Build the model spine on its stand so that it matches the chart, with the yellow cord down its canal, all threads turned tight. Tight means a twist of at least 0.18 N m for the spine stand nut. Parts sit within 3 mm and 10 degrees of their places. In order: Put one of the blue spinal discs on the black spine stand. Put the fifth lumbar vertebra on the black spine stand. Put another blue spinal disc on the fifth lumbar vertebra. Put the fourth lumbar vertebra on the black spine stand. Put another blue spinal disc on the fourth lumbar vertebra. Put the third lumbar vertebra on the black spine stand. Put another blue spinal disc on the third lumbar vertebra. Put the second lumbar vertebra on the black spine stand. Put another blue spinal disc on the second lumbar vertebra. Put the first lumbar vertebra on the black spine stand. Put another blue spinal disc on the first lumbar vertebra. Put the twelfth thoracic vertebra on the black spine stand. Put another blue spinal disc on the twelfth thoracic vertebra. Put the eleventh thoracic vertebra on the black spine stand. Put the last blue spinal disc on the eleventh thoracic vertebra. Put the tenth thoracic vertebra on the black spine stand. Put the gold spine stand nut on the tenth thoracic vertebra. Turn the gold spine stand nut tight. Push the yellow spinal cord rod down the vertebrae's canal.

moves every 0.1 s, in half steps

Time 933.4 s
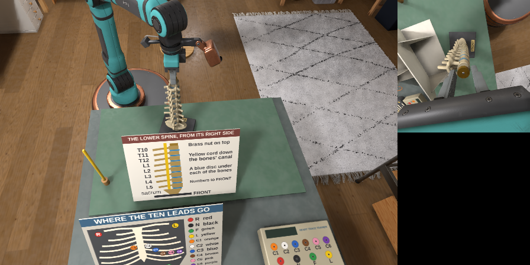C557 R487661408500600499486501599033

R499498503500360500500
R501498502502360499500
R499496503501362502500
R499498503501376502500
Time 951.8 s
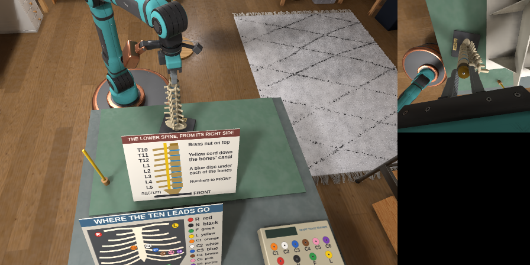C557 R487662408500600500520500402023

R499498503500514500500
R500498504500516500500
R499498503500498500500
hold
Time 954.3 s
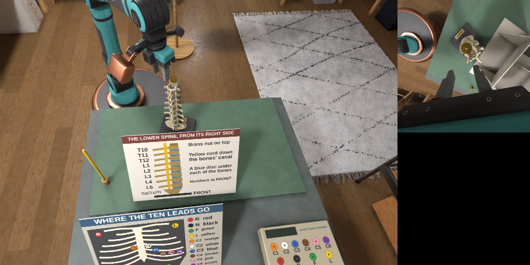C557 R476653402503600504579501439040

R440514474506392495500
R438514471507390497500
R438516471510390498500
R438516469511390500500
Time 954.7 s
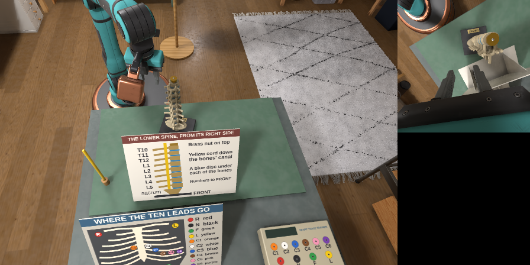C557 R466655397500599510600500496040

R435518468512392501500
R436518465511392504500
R433518464511392506500
R433518462512392508500
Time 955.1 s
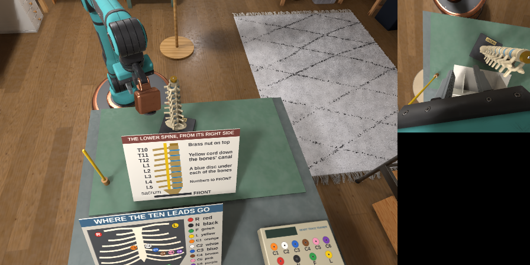C557 R457659392492599514588500548040

R431518459511392510500
R431520454510392513500
R433520453509392516500
R431522450509392520500
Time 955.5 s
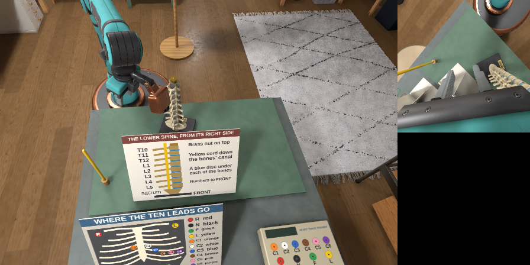C557 R445663383476597509537500593040

R432522447505392522500
R432520443501392526500
R433518440497394528500
R436518437492394530500
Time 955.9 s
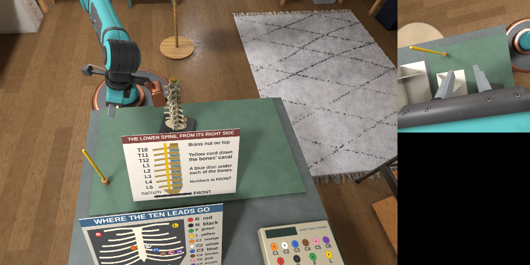C557 R434667373462592492478500598040

R438518431488396532500
R442516430480398533500
R446514428472400535500
R453510429463402534500
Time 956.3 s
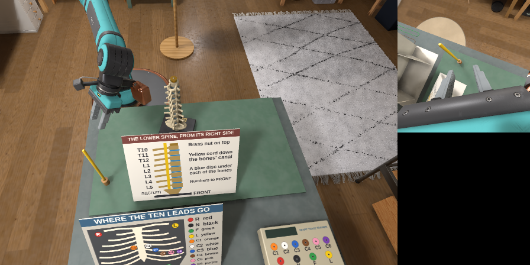C557 R424670361460582459429500570040

R461506434458406532500
R472500442453416528500
R479496453454426521500
R488492464457440513500
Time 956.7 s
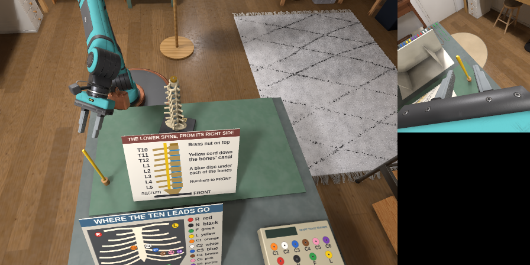C557 R419671351476563426405498530040

R492492473464452508500
R498496481473466503500
R499498487483478501500
R499498492
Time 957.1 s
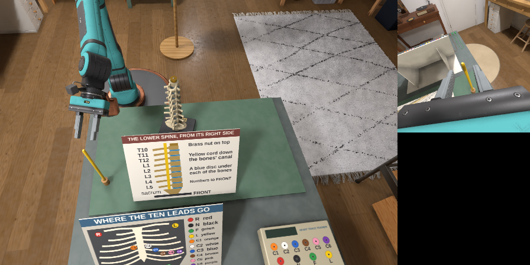C557 R419671347489551415401499511040

hold
hold
hold
R499498503
R497504493
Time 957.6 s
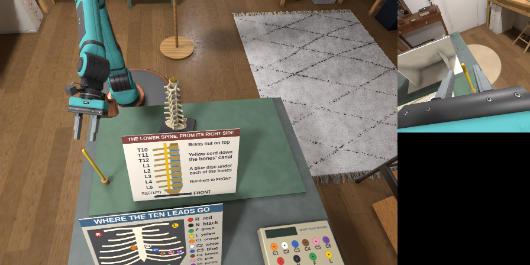C557 R419671347490550414401499511040

R492512482499500498500
R489522466
R487526457
R491522460
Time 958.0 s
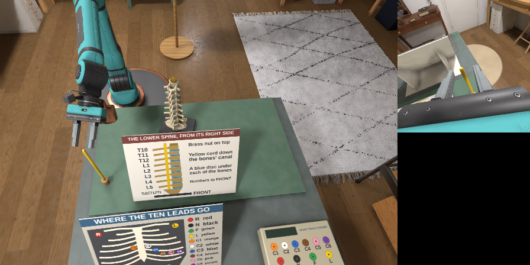C557 R417674341491550414401500511040

R493516470
R497508484
hold
hold
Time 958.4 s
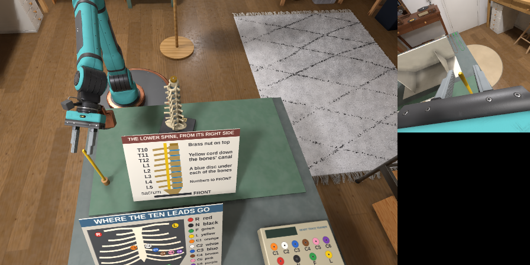C557 R417676338491550414401500511040

hold
R499498503499500498460
hold
hold
hold
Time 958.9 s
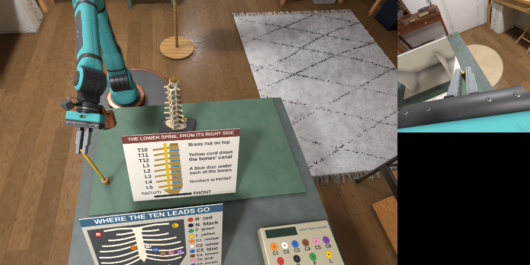C557 R417676338491550414401501511009

R500496504
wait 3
R499496503
R499486503
R499474503
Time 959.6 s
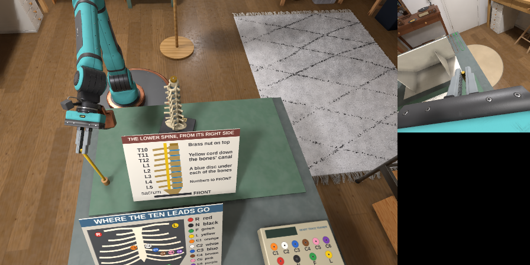C557 R416676338491550414401501511009

R500454504
R500438504
R503420507
R508410512
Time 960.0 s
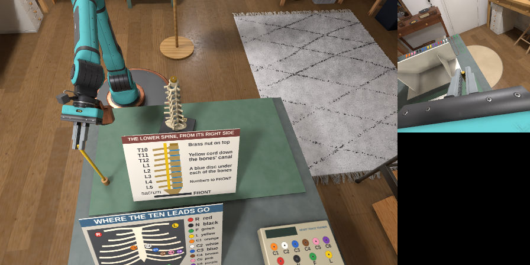C557 R416670338491550414401501511009

R524400529498502501500
R541392547498504501500
R562386569498506501500
R574380581500506500500
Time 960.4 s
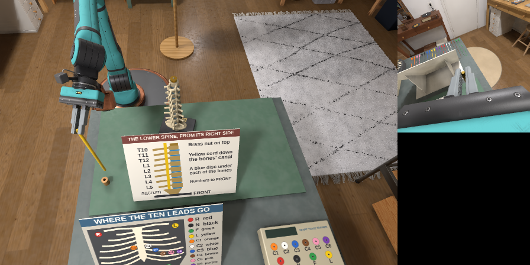C557 R422652344489550414401500512009

R582378588500506500500
R584376589
R588376588500504500500
R589376585500504500500
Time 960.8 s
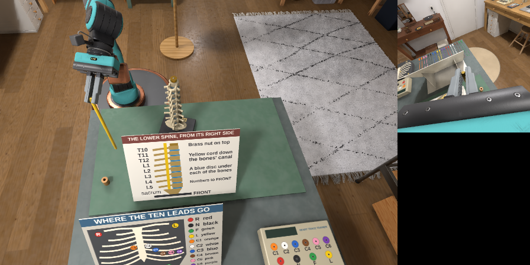C557 R435632358487550414401500515009

R590376582500504500500
R590374582
R592374581498502501500
R595376580498502501500
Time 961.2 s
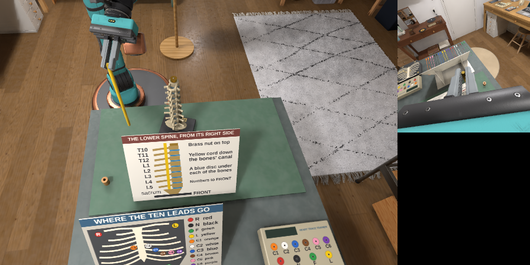C557 R450612371485551415401500517009

R598380581
R600388580
R599404578
R595420575500500500500
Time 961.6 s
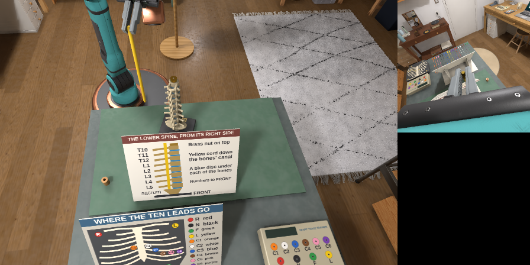C557 R466594384484550415402500518009

R586442569
R576460562
R563478553
R551490545
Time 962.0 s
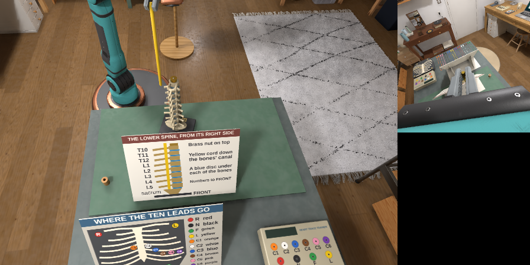C557 R479586394484551415402500518009

R540500535
R531506530
R521508523500502500500
R515510518
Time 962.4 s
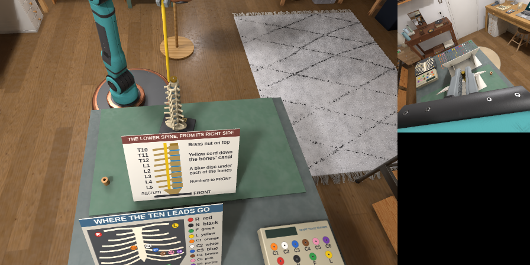C557 R485587399484550415402500518009

R507508510
hold
hold
hold
R501500506500498500500
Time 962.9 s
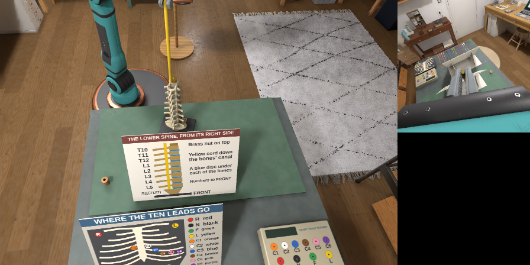C557 R485588400483551415402499519009

R502502505499498498500
R501506506
R500508504
R500512504
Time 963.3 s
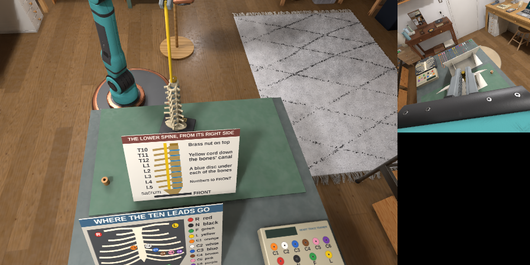C557 R486589400484550415402500518009

R500514504
R500516504
R500518504
R499522503
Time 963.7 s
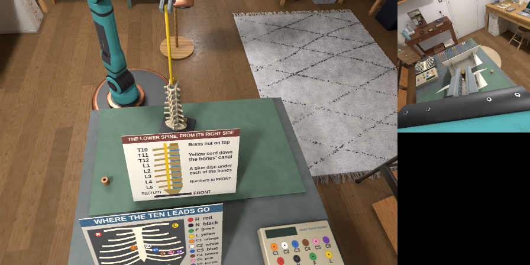C557 R486592400484550415402500518009

R499526503
R499530503
R500534504
R500544504
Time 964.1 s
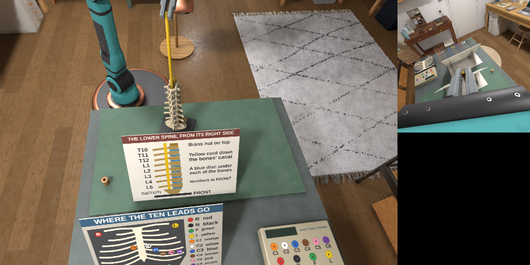C557 R486597400484550415402500518009

R500556504
R499572503502500499500
R499580503
R499586503
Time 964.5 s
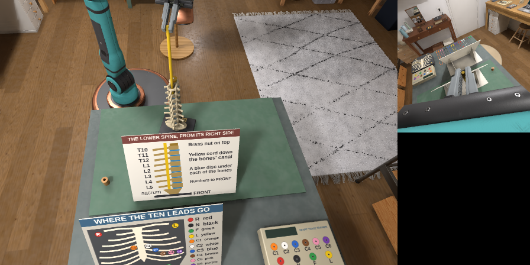C557 R486608400484551415402500518009

R499588503
R499588503
R500586504
R500588504
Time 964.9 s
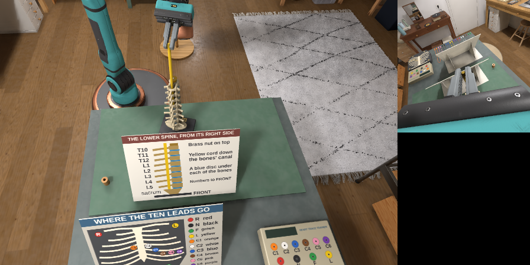C557 R486623400484551415402501518009

R500588504
R497588503
R499588503
R499588503
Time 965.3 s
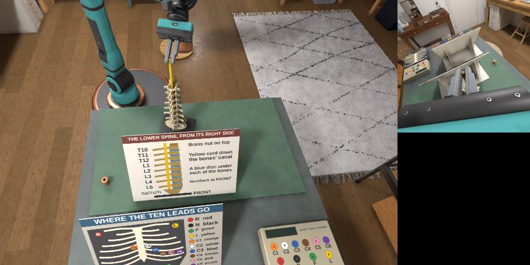C557 R485637400484551415402501518009

R501588502503500501500
R499582503
R499576503
R499558503
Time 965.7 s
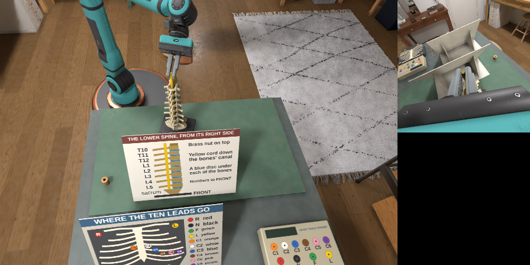C557 R486652399484551416402500518009

R500540504
R500520504
hold
hold
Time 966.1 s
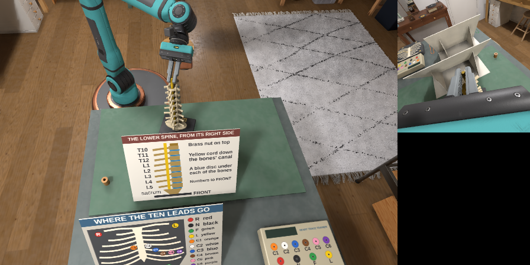C557 R486657399484552416402500518009

hold
R500498500
R500500500
R500504500
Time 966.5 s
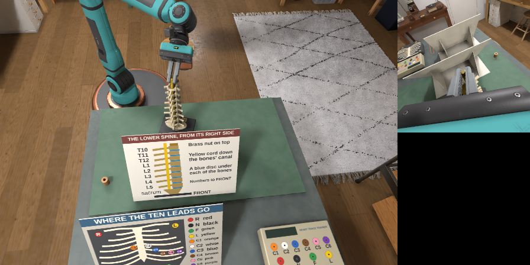C557 R486657399484552416402500518009

R501504502
R499504503
hold
hold
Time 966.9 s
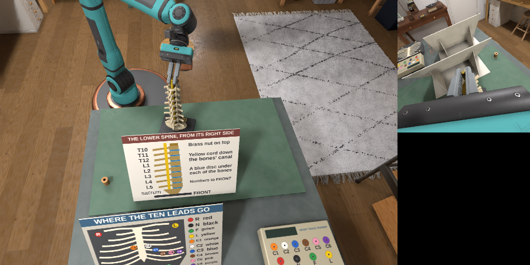C557 R486658399484552416402500518009

hold
R499498503500500500540
R499498503500500500540
R499498503500500500540
hold
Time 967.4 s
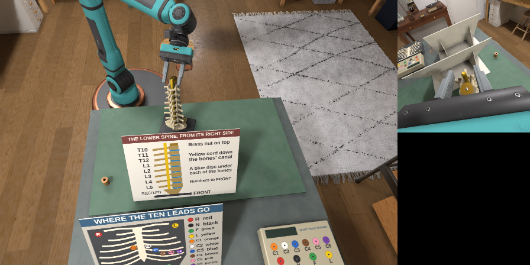C557 R486659399484552416402500518050

hold
hold
R502496504
R501492506
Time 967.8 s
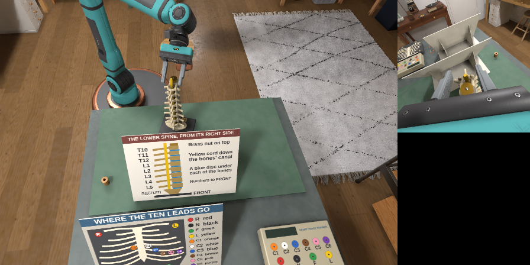C557 R486658399484552416402500518050

R501486508
R502476519
R505464531
R509450553
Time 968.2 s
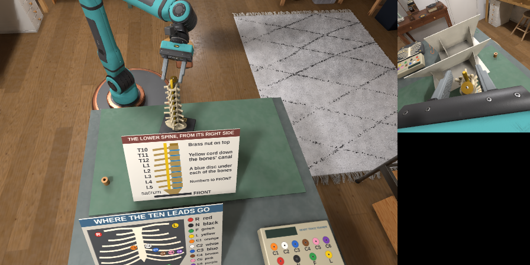C557 R486656401484552416402500518050

R513438573
R515434586
R515436587
R513444577
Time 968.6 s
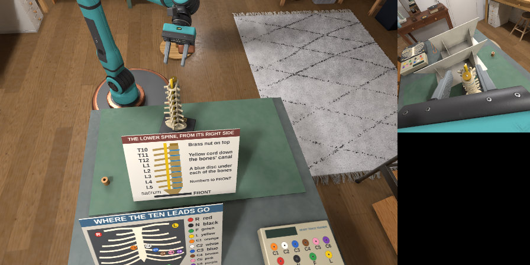C557 R488647411484552416402500518050

R511454563
R507464545
R505476531
hold
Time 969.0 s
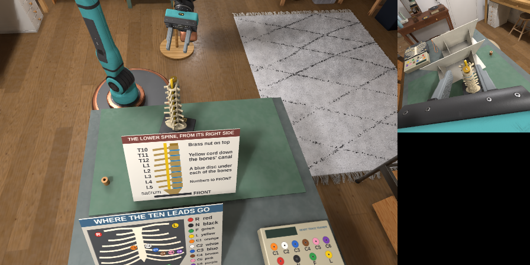C557 R490640421484552416402500518050

hold
hold
hold
hold
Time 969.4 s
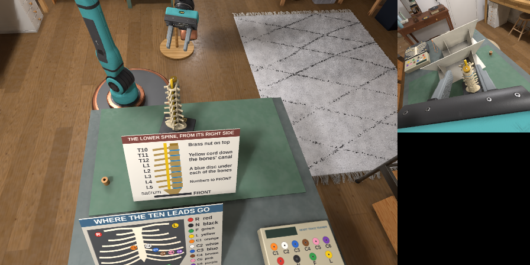C557 R490639422484552416402500518050

hold
hold
hold
hold
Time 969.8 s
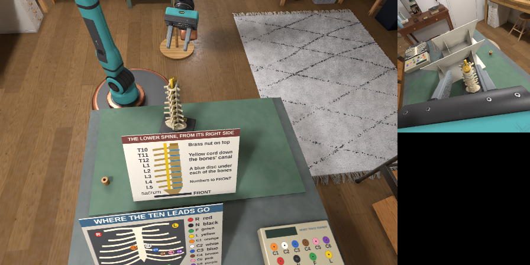C557 R490639422484552416402500518050

hold
hold
